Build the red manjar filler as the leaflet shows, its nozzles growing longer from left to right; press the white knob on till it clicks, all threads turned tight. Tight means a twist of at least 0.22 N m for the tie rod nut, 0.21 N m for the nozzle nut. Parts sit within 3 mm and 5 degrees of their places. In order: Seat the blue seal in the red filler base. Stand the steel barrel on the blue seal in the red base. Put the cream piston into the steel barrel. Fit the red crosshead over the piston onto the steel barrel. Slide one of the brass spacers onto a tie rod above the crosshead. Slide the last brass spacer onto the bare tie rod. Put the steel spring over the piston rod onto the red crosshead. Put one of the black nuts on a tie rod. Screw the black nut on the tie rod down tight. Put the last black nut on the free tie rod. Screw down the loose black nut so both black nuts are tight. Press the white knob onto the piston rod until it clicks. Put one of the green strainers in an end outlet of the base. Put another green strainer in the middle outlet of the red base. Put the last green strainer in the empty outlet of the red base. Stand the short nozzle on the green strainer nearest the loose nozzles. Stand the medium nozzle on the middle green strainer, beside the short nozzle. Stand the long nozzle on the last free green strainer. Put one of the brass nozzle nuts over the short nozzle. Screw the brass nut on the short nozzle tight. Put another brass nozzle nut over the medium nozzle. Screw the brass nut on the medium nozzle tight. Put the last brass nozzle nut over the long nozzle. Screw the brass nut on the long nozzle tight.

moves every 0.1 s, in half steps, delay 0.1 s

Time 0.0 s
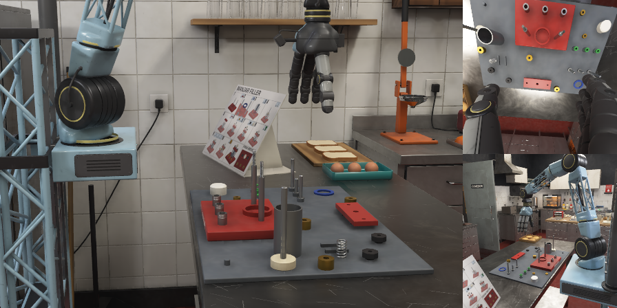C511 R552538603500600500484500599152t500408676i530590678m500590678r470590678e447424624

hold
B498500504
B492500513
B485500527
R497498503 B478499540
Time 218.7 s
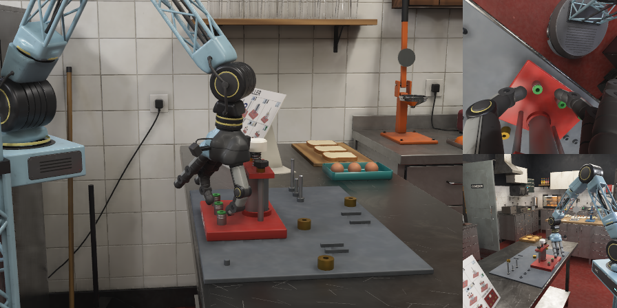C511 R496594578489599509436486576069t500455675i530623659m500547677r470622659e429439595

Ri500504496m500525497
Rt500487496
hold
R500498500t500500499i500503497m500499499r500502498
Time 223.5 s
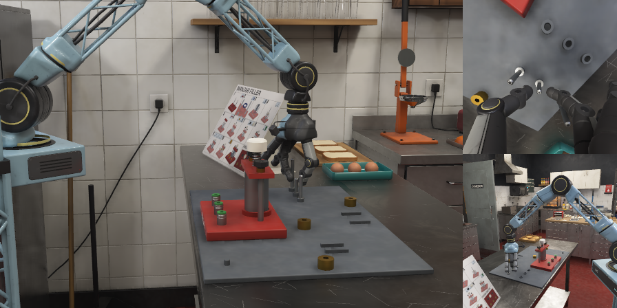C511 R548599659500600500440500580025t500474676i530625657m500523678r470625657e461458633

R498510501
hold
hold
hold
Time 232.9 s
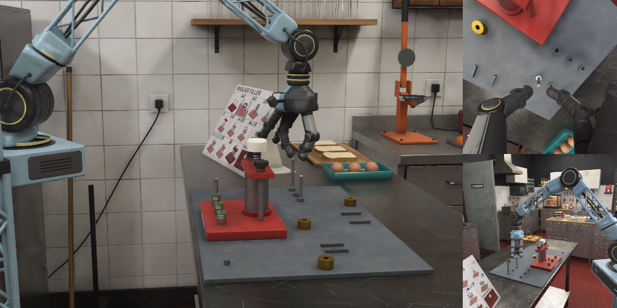C511 R547579644499600500443499582025t500474676i530625657m500523678r470623659e449447625

R506536504
R500516500
hold
R499502498
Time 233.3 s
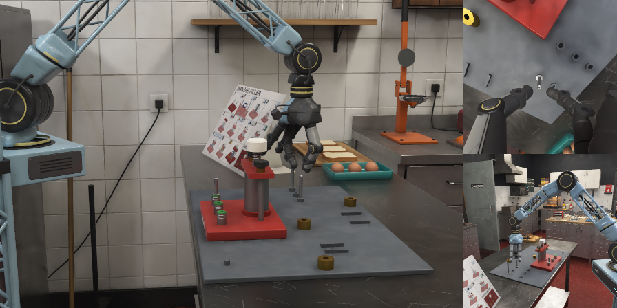C511 R548585644500600500442500582025t500474676i530625657m500523678r470625657e454451626

hold
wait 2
R501508504500498500500
R504520505500496500500
R504538505500496500500
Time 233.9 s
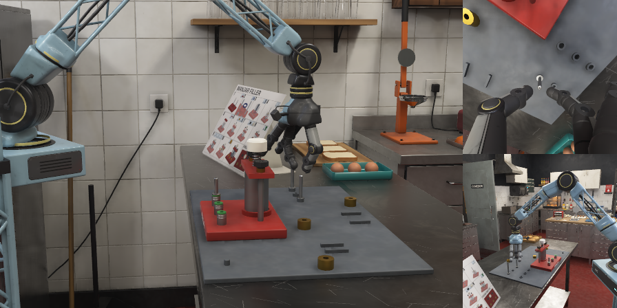C511 R548586644500600500442500582025t500474676i530625657m500523678r470625657e454452625

R503550501500496500500
R500550500
R500546500
R500532500
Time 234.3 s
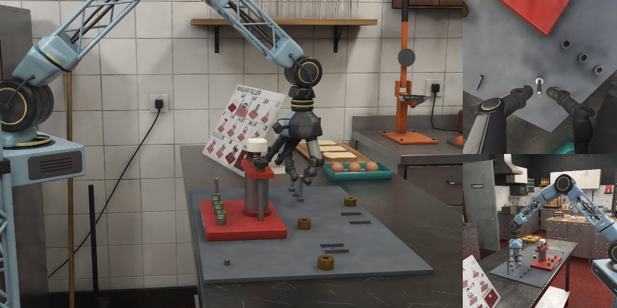C511 R549595645500600500440500580025t500474676i530625657m500523678r470625657e459456626

R500518500
hold
hold
hold
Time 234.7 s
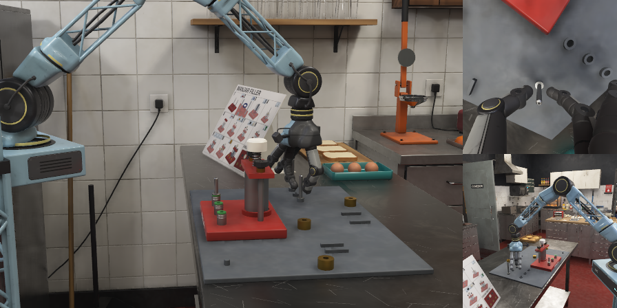C511 R549600645500600500440500580025t500474676i530625657m500523678r470625657e461458626

R500502500
R500506500
hold
hold
hold
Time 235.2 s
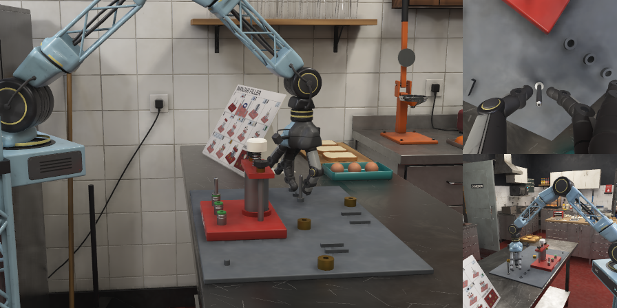C511 R549601645500600500440500580025t500474676i530625657m500523678r470625657e461459626

Rt500501500m500498500
Rt500505500m500495500
hold
Rt500505500m500495500
Rt500505500m500495500
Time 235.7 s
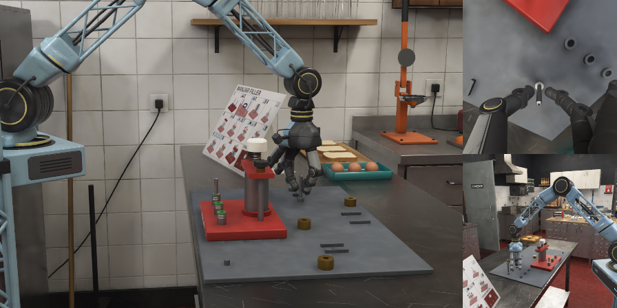C511 R549601645500600500440500580018t500478676i530625657m500519678r470625657e461458626

Rt500505500m500495500
Rt500505500m500495500
Rt500505500m500495500
Rt500502500m500498500
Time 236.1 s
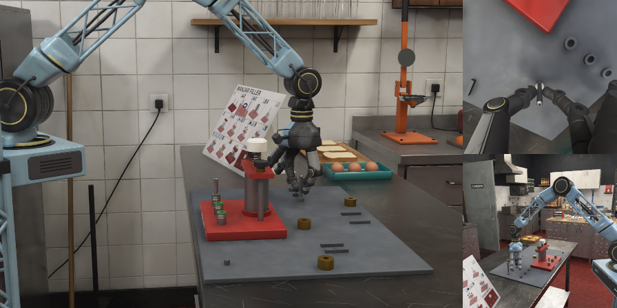C511 R549601645500600500440500580008t500483676i530625657m500514678r470625657e461458626

Rt500503499i500499501m500494498r500499501
Rt500506497i500496504m500489495r500496504
Rt500509496i500491507m500485493r500491507
R500498500i500491507r500491507
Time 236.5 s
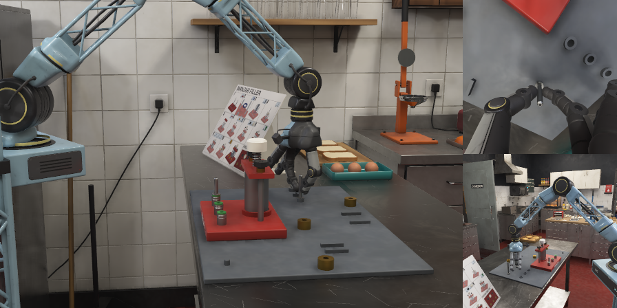C511 R549601645500600500440500580005t500484676i530623659m500513678r470622659e461458626

R500488500t500509497i500492506m500485494r500492506
R498472501i500492506r500492506
R498448501i500492505r500492505
R498426501i500492505r500492505
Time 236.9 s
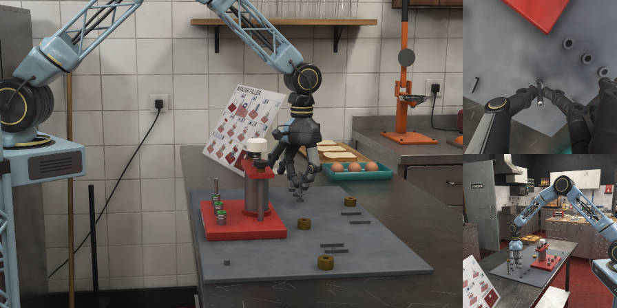C511 R549597645500600500440500580005t500485676i530612667m500513678r470612667e460457626

R500406500i500492505r500492505
R496398495i500492505r500492505
R485396486500504500500i500492505r500492504
R470402474500508500500
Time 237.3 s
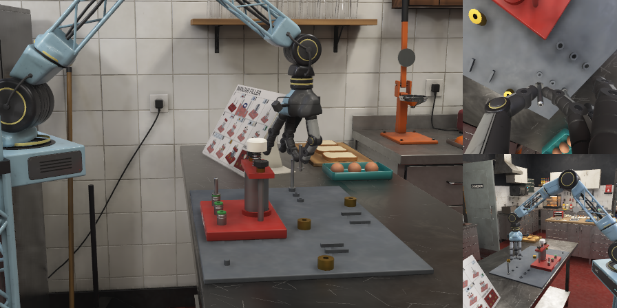C511 R548577644501600500440500580005t500485676i530602673m500513678r470602673e452449625

R452418459501512502500
R439438445499516503500i500499500r500496501
R429458436499520503500
R423468431501522502500
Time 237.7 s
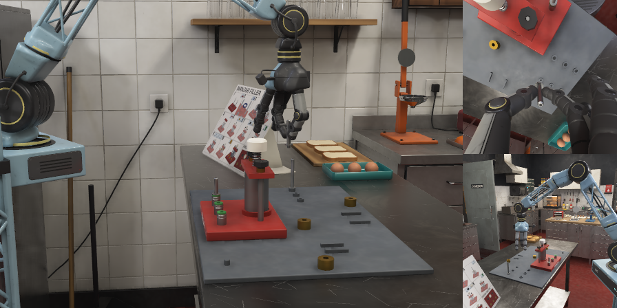C511 R538561635500600500448500586005t500485676i530598675m500513678r470596675e438439623

R423474429500520500500i500498500
R422474427500520500500
R421474430499522503500i500497501
R421474430499522503500
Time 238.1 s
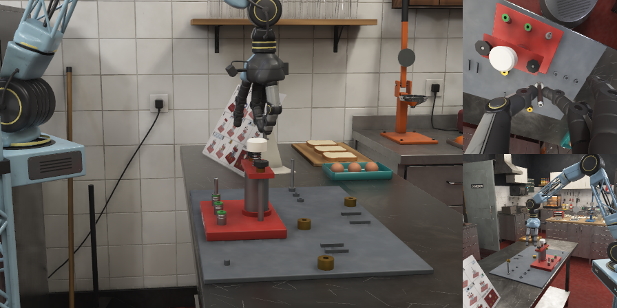C511 R521555620501600500462500593005t500485676i530596676m500513678r470594676e421430620

R423476429501520502500
R423480429501520502500
R426498432499520503500
R432520439499518503500
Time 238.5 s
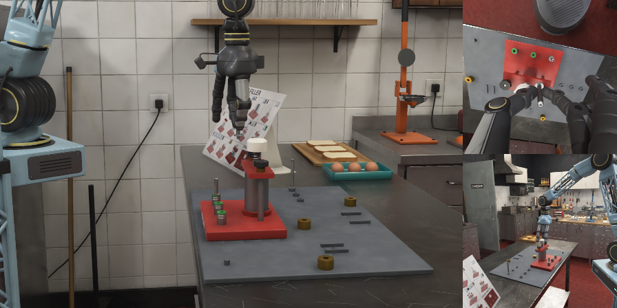C511 R504551605501600500477500597005t500485676i530595676m500513678r470594676e406424620

R451550456501514502500
R469576472500508500500
R487590487498504501500
R496590495
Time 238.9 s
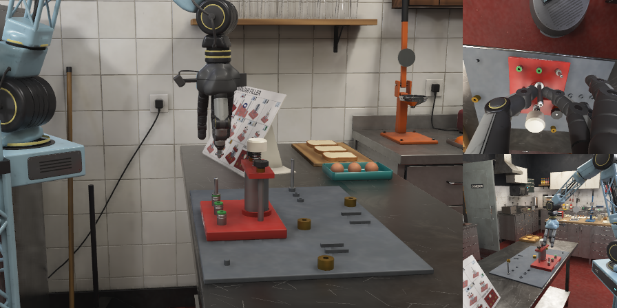C511 R494563597500600500486500599005t500485676i530595676m500513678r470594676e403423619

R500584500
R500580500
R501560502
R500538500
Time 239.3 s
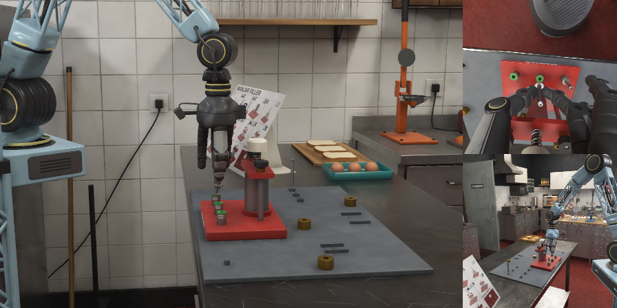C511 R494581596500600500486500599005t500485676i530595676m500513678r470594676e415428615

R498516501
hold
hold
hold
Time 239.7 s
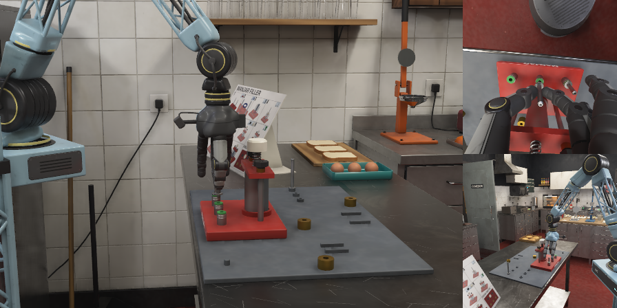C511 R494584597500600500486500599005t500485676i530595676m500513678r470594676e418429614

R502500499
hold
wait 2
R498508501
R499516503
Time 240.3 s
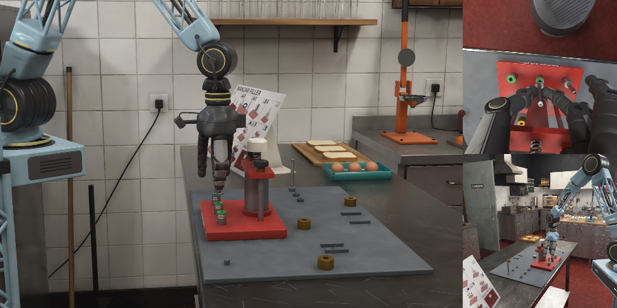C511 R494584597500600500486500599005t500485676i530595676m500513678r470594676e418429614

R501518502
R500516500
R499516498
R499514498
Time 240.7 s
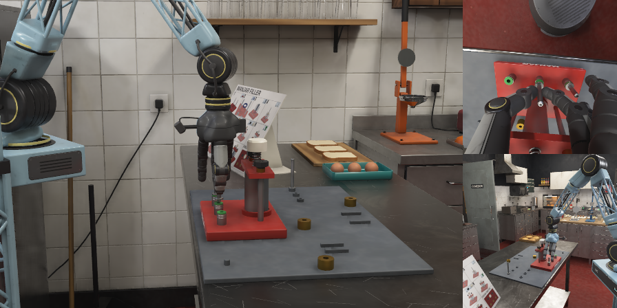C511 R494588597500600500486500599005t500485676i530595676m500513678r470594676e421430613

hold
R499500498
hold
hold
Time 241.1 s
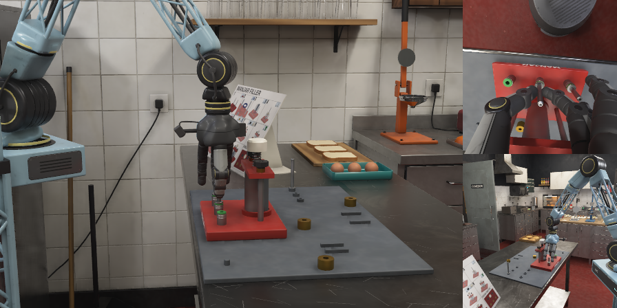C511 R494589596500600500486500599005t500485676i530595676m500513678r470594676e422431613

hold
R500500500t500506498m500489496
Rt500502499m500497499
Rt500499500m500501500
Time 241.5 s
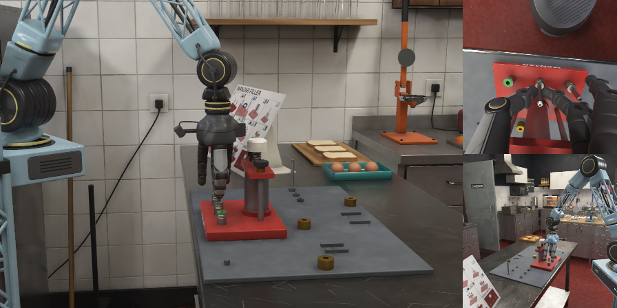C511 R494589596500600500486500599005t500484676i530595676m500513678r470594676e422431613

hold
Rt500499500m500501500
Rt500499500
Rt500496500i500502499m500503500r500502499
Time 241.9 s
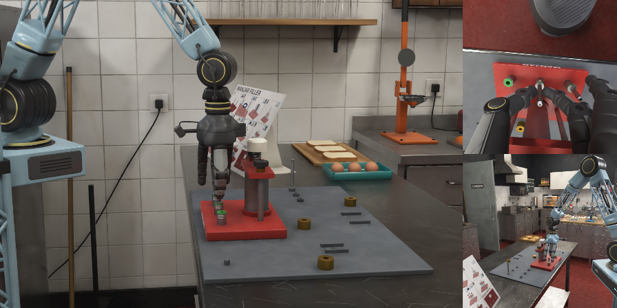C511 R494589596500600500486500599009t500483676i530595676m500515679r470594676e422431613

Rt500492499i500512494m500508499r500512494
Rt500491500i500520489m500509500r500517491
Rt500494500i500520488r500521488
Ri500517488m500503500r500515491
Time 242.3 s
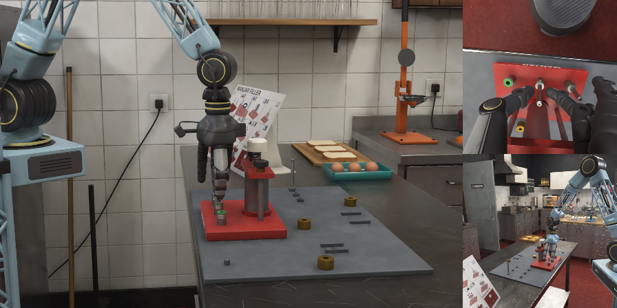C511 R494589596500600500486500599023t500476676i530609669m500522678r470607670e422431613

Ri500512491r500512491
Rr500508493
Ri500504496
R500496500
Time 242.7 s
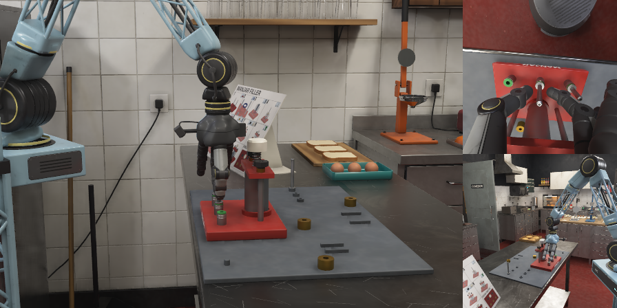C511 R494589596500600500486500599026t500474676i530624658m500523678r470619662e422431613

R500486500i500501499
R500470500i500505496
R500444500i500505496
R499420503
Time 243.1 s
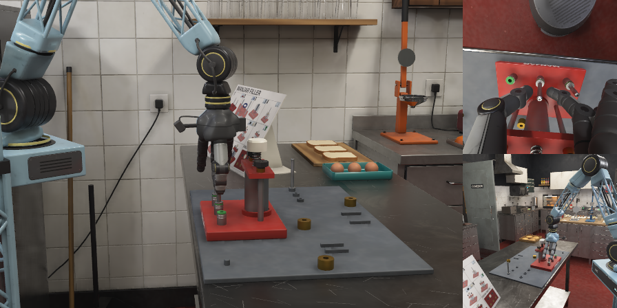C511 R494585596500600500486500599026t500474676i530623658m500523678r470619662e420430613

R502404506500502500500
R506402513501506502500
R524412532501514502500
R539434557501522502500
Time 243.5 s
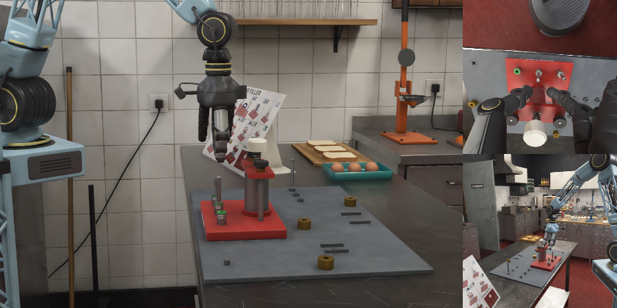C511 R495565598500600500489500599026t500474676i530623658m500523678r470619662e408425618

R551466575500530500500
R559494585500534500500
R560512587500536500500e550518510
R560518587502536499500e553520513
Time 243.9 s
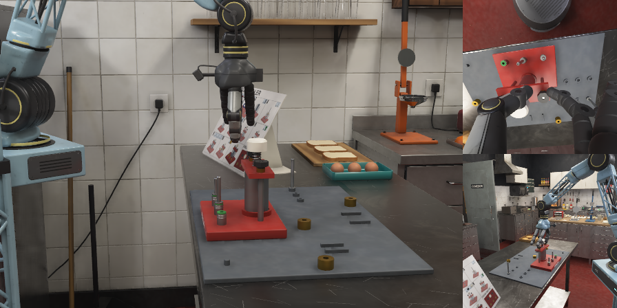C511 R507559614500600499512501599026t500474676i530623658m500523678r470619662e409425622

R557518586502536499500e554522522
R559518590502534499500e556522527
R558518588500534500500e555524530
R559518585499536498500
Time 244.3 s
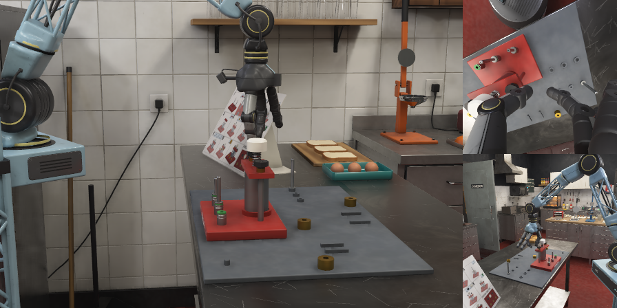C511 R519563633499600500537500593026t500474676i530623658m500523678r470619662e421430627

R560518587501536497500
R559516590501534497500
R557516586502534499500
R557516586502536499500
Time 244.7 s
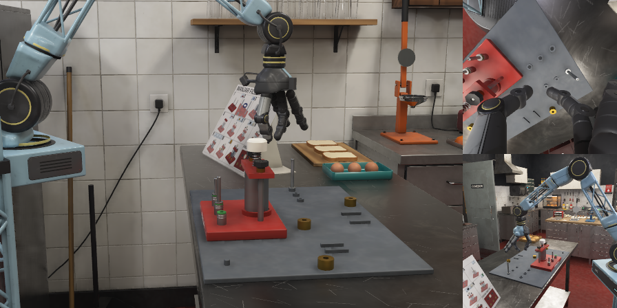C511 R532566651499600499561501580026t500474676i530623658m500523678r470619662e433436635

R559518585501536497500
R556522582499532498500
R542536566499526498500
R528550543501518497500
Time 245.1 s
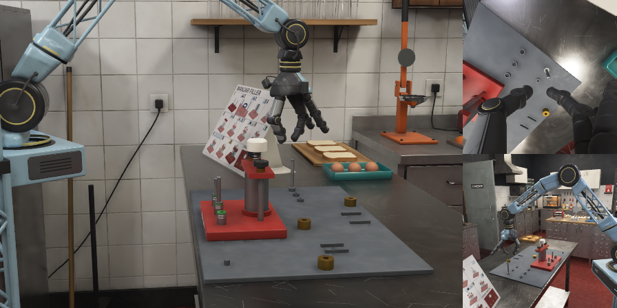C511 R544571669499600499579501562026t500474676i530623658m500523678r470619662e445444645

R515546518
R503532503
R499514498
hold
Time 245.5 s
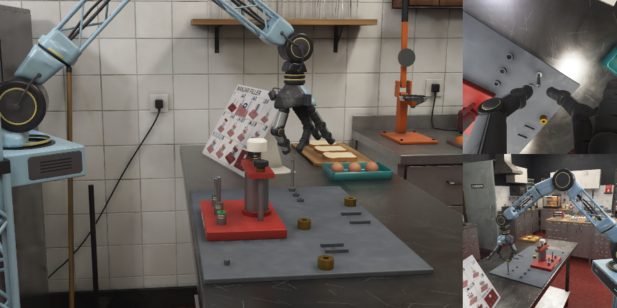C511 R547580673500600500582500557026t500474676i530623658m500523678r470619662e450450649

R500500500500500500500
hold
hold
hold
R499512498
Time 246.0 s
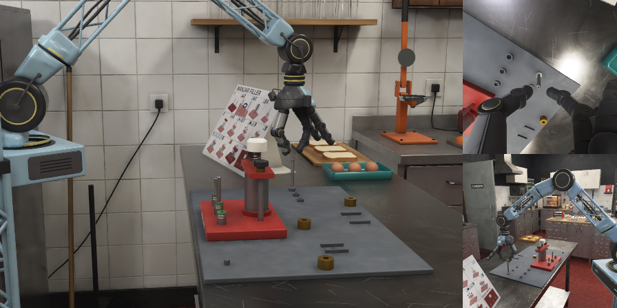C511 R547580673500600500582500557026t500474676i530623658m500523678r470619662e451450649

R499526496
R499544496
R499554498
R500560500
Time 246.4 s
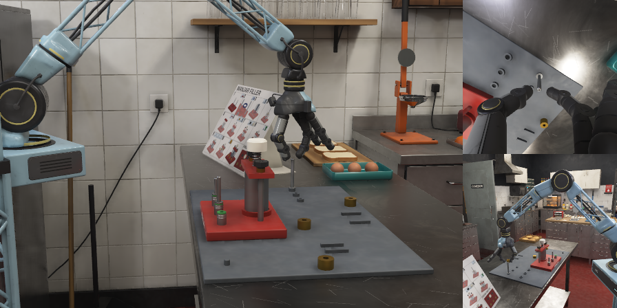C511 R547585672500600500582500557026t500474676i530623658m500523678r470619662e453452650

R500556500
R500540500
R500524500
R500508500
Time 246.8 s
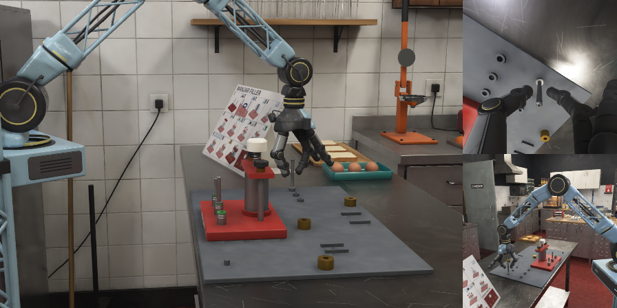C511 R547596672500600500582500557026t500474676i530623658m500523678r470619662e457457651

hold
hold
hold
Rt500502500m500498500
